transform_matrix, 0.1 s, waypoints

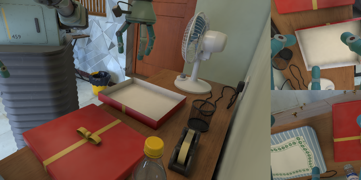R 566 34 227, -1 0 -100, 0 100 0, 142, tips 0 -82 147, 71 41 147, -71 41 147. L 428 441 273, 4 -5 -100, -49 -87 2, 83, tips 0 55 147, 40 -23 147, -40 -23 147. Camera 973 328 414, -87 19 -45, 18 98 6
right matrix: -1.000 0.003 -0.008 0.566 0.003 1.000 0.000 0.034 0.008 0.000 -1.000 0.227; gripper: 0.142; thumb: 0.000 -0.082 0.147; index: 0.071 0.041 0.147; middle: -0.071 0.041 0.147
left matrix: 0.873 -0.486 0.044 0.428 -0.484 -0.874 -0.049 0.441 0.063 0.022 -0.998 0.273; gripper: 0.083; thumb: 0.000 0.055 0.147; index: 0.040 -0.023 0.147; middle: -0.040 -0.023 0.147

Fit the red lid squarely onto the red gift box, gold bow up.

right matrix: -1.000 0.003 -0.001 0.588 0.003 1.000 -0.001 0.021 0.001 -0.001 -1.000 0.227
left matrix: 0.741 -0.670 0.047 0.441 -0.666 -0.742 -0.079 0.424 0.088 0.028 -0.996 0.255; gripper: 0.064; thumb: 0.000 0.046 0.147; index: 0.030 -0.017 0.147; middle: -0.030 -0.017 0.147
